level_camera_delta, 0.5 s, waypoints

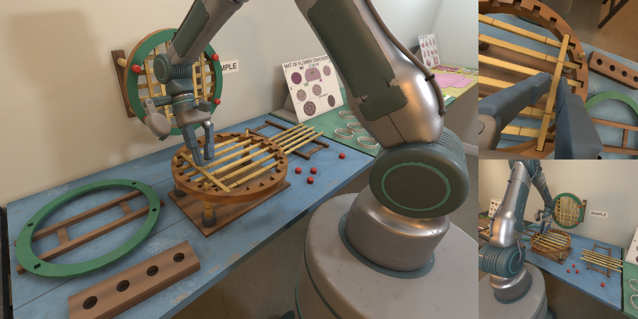R -101 359 551, 28 87 -42, -78 -6 -63, 15. Base. Camera 516, 0 54 84, 100 0 0

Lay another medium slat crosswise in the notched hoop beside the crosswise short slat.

R606468602500545498503 B500500500
